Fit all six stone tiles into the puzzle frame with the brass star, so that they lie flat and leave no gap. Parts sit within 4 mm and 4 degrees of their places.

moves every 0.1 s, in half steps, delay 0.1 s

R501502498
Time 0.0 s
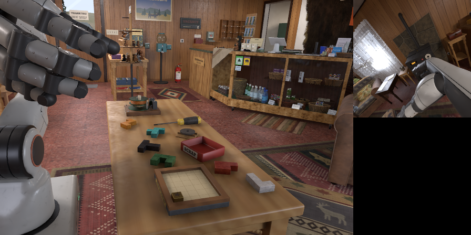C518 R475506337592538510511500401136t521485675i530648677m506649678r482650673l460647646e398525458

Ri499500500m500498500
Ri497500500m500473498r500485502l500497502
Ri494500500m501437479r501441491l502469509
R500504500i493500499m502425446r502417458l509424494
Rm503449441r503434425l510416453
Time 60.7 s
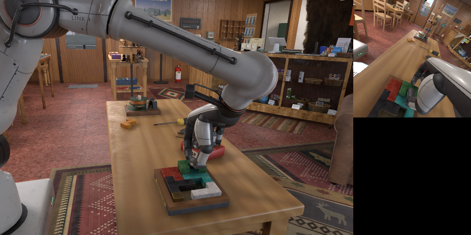C518 R512581400480598496477500597005t524547656i525583657m509564590r485561580l469559572e441492374

hold
hold
hold
R503506495501498502500
R502510493501496502500
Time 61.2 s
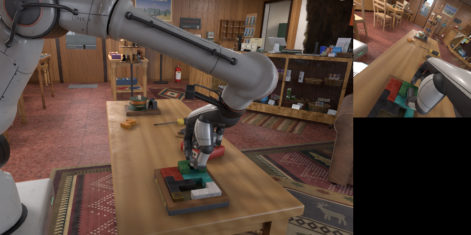C518 R512581399480598496477499597005t524547656i525583657m509564590r485561580l469559572e441493374

R503512495
R504510499
hold
hold
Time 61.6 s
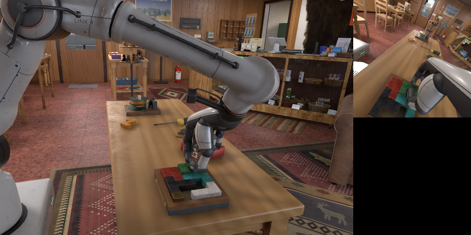C518 R512583399479598496476499597005t524547656i525583657m509564590r485561580l469559572e442493374

hold
R502504499t501509496i501492496
R502506499t499500500i500499500l500500501
Rt500499500i500501500l500500501
Rt500498500i500502500l501500500
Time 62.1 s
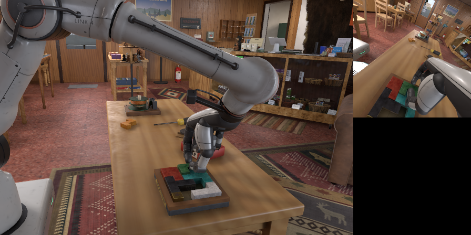C518 R511583399479598496476499597005t524547656i525583658m509564590r485561580l468559573e442493374

R504502499t501497500i500504500m500500501r500500501l501500500
Rt500498499i499504499m500499507r500498506l500500503
Rm500499508r500498505l501497507
Rt500501499m500500509r500498509l502495506
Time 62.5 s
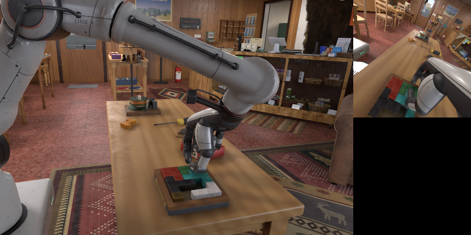C518 R512583399479598496476499597009t524544655i525587657m509563594r485559584l468559575e442493374

R502502499m500500503l501498506
R502492499m500500503r500499506l501500505
R501480502502498499500m500500503r500500503l501500503
R489474518503496491500r500500502l501500502
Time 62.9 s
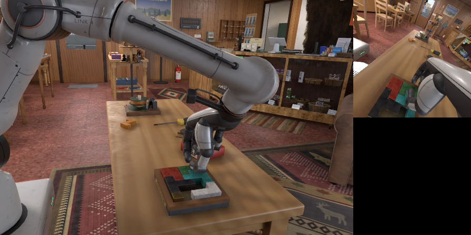C518 R511581399479598496476499597009t524545654i525588657m509562600r486557592l470556583e441493374

R474474537504492480500t500497500i500503500m500500503
R460478554508490470500t499491500i499508500m500500503r500500501
R454486562511488467500t499488501i499511500
R449492567514486469500t499491500
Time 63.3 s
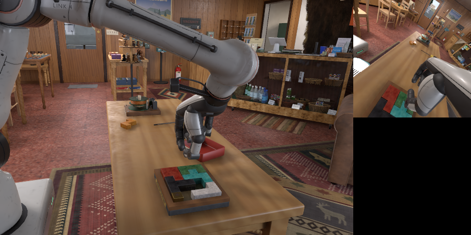C518 R505576409496600499470499595018t524539654i524594657m509562604r486557593l470556584e424484376

R445494573515486468500m500499501
R444496577516484470500
R441498582517484474500
R440502585517482480500
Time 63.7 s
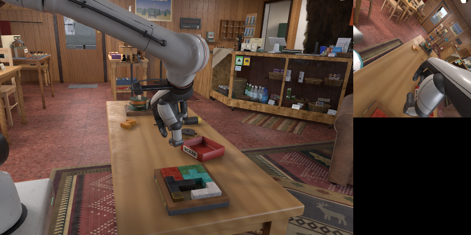C518 R494574426519598510459498591026t523533654i524600657m509562606r486557594l470556584e404479377

R442502584517482487500
R444502586514482492500
R445504588510482497500
R445506590506482505500
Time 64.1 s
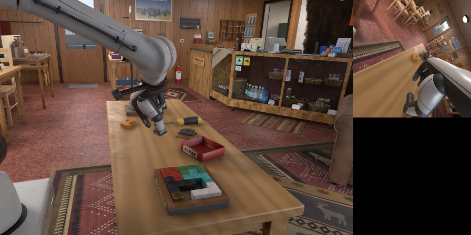C518 R481574445527594522447495585027t523533654i524600657m509561606r486557594l470556584e397478376

R445506590502484508500
R448506591495484512500
R447508595490482516500
R451510594485482519500
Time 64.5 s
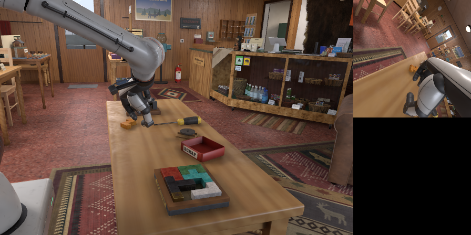C518 R468575465519596522438495578027t523533654i524600657m509561606r486557594l470556584e402479381

R451514594480484518500
R452520592478486517500
R456526584478488517500
R470530559485490513500
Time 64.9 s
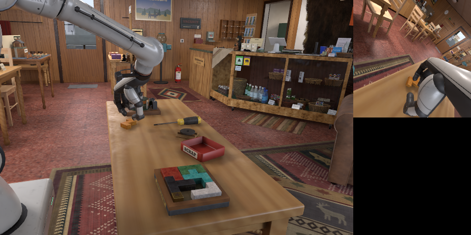C518 R455579484505600507429499571027t523533654i524600657m509561606r486557594l470556584e413483396

R485532534492494507500
R496522514
R501514504
R504506499502500501500
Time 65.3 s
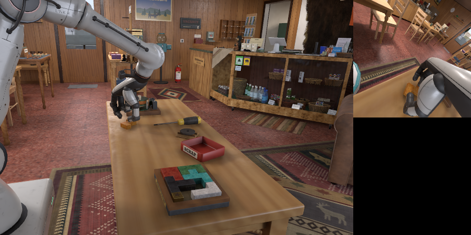C518 R452584490501600500427501568027t523533654i524600657m509561606r486557594l470556584e416485401

hold
R504502499
hold
hold
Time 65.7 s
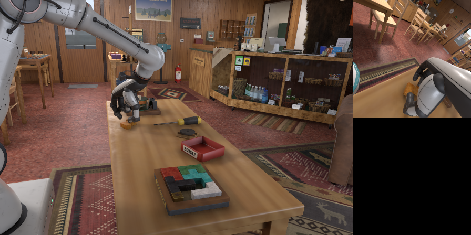C518 R452584490500600501427500568027t523533654i524600657m509561606r486557594l470556584e416485401

hold
R505508503
R506516505499502502500
R505520503
R504516501
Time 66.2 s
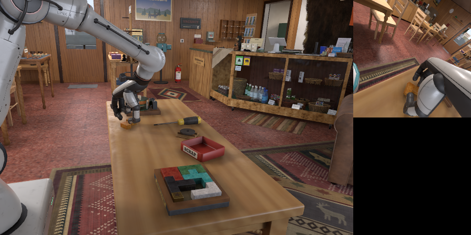C518 R452586491499600500427500569027t523533654i524600657m509561606r486557594l470556584e418486402

R502512499
R502510499t501506500i500497499
R502508499t501508500i500495499
Ri500495500
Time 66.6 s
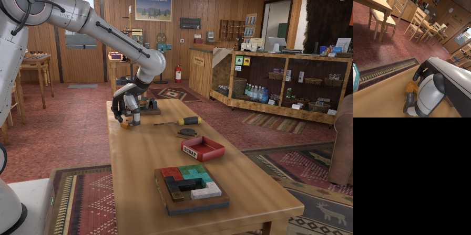C518 R452588491499600500427500569023t524536655i524598656m509561606r486557594l470556584e418486403

R502504499t500498500i501496500
Rt500501499i500497499m500500499
Rt501509496i501491496m500500496r500500496l500501497
Rt501508497i501494497m500499495l501500496
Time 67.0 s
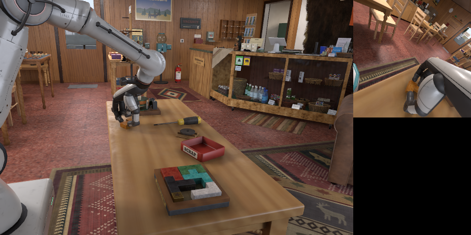C518 R452589491499600500427500569020t524537654i524595656m509561605r486557593l470556584e418486403

Rt501510497i501492497m500500495r500500496l501500496
Rm500500496r500500496l501501497
R504500499t501511497i501491497m500500496r500501496l500501497
R504492499i501490497m500501496r500501497l500501497
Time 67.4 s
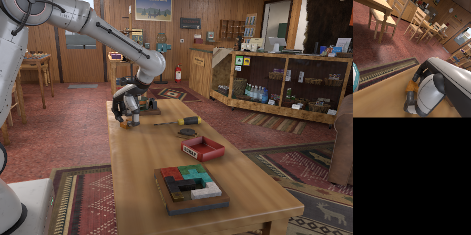C518 R452589491499600500427500569020t524537654i524596656m509561598r486557588l470557579e418486403

R507480494502500499500t502512496i502489496r500501497
R522470475509504495500
R540466452516506489500t501513495i502488495m500501498r500501498l500501499
R555470433521508485500
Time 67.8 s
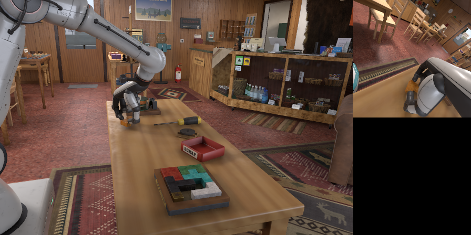C518 R455584487502600504428499570020t524538655i524596656m509562595r486558584l469557577e415483396

R560476421522510483500t501515495i502486495m500500498r500501498l500501498
R560482415520512484500
R558486416518512482500
R558490414513512481500t502516494i503485494m500501499r499501499l501500499
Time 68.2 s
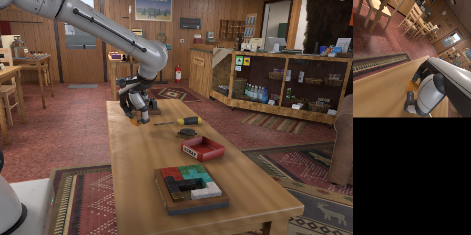C518 R468578472515597521434495575020t524538655i524595657m509563593r486559582l469559575e406479383

R556492410511512482500
R555492410507512483500t502518493i503484493m500501498r500501498
R553494411504512484500
R550494410498512486500t502519492i503483492m500500498l500501499
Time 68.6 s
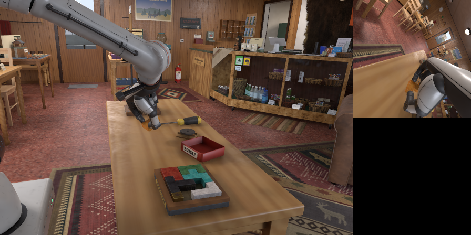C518 R481575453530591528441495580020t524538655i525595657m509564591r486560581l469559574e398478377

R546496411495514491500
R546496409494514493500
R545496407491514497500
R543496406490514501500r499501499l500500499
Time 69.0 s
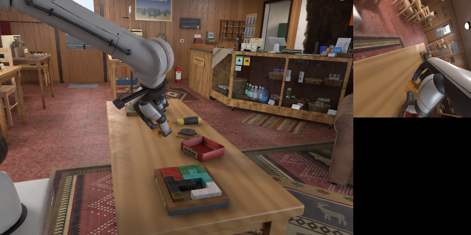C518 R491574433539589523449500586020t524538655i525595657m509564590r486560580l469560573e395478375

R540496404487514506500
R540498404486514510500
R538498405486514515500
R536500404487514519500
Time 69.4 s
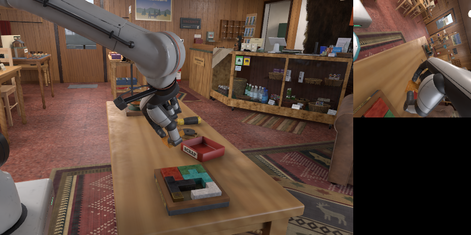C518 R499572412536592513457504590020t524538655i525595657m509564590r485561580l468560572e401478375

R535502402486514523500
R533504400487514527500
R531506401490514530500
R528512404492512530500
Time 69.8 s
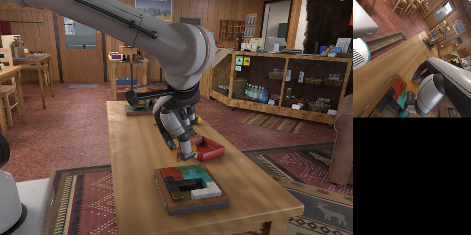C518 R504572390520598503465504594020t524538655i525595657m509564590r485561580l468560572e415481372

R523518411494510529500
R516524435494508523500
R511526461496506516500
R507520483
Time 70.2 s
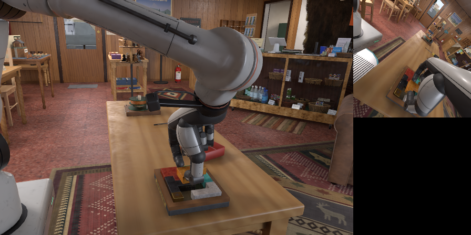C518 R507576374503600500471501596020t524538655i525595657m509564590r485561580l468560572e427486367

R505514494
hold
R504504499
hold
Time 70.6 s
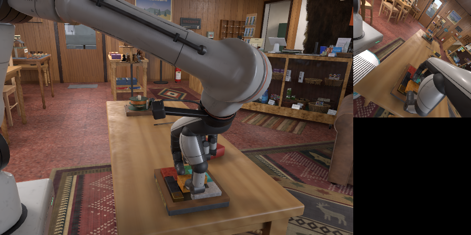C518 R507578372501600499472501596020t524538655i525595657m509564590r485561580l468560572e428486366

hold
hold
R506506498
R509508495
R507510496502502499500
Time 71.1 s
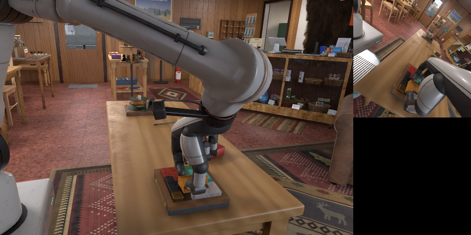C518 R508579372501600499472501596020t524538655i525595657m509564590r485561580l468560572e429486366

R503510497504504499500
R502510499504502499500t503519492i501483492m500500499
R504510499
R504510499
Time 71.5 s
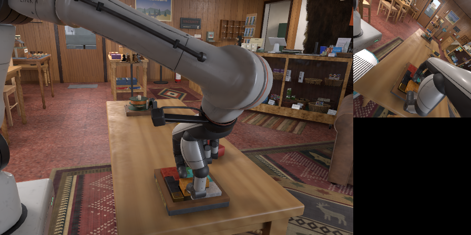C518 R508580372501600501473499596020t525538655i524595656m509564589r485561580l468560572e429486366

R502510499
hold
hold
hold
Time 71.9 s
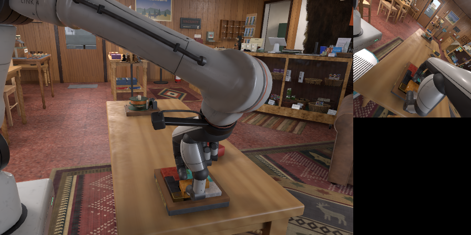C518 R508581372501600501473499596020t525538655i524595656m509564589r485561580l468560572e429487366

hold
hold
R503496497499496504500
R503490497498492509500
R504494499499492511500
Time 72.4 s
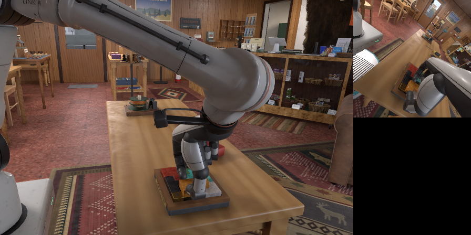C518 R508580372499600501470499596020t525538655i524595656m509564589r485561580l468560572e431487365

R506504498500492508500
R506510498499496504500
R504510499
R502508499
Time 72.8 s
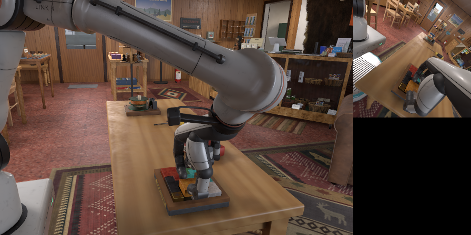C518 R508580372495600500467498594020t525538655i524595656m509564589r485561580l468560572e434489365

R502508499
R504508499
hold
hold
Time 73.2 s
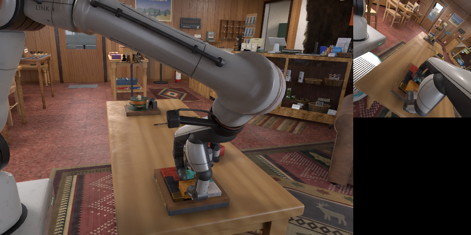C518 R508581372495600500467498594020t525538655i524595657m509564589r485561580l468560572e435489365

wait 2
R502504499
R502508499501500498500
hold
Rt500519492
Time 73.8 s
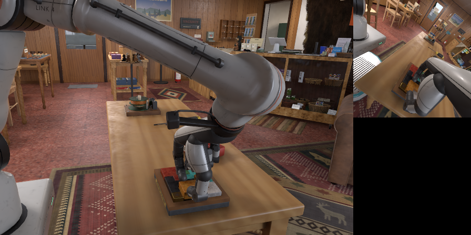C518 R508582372496600500467498594020t525538655i524595657m509564589r485561580l468560572e434489365

hold
hold
R502506499t501510497i502491497
Rt501500500i500499500
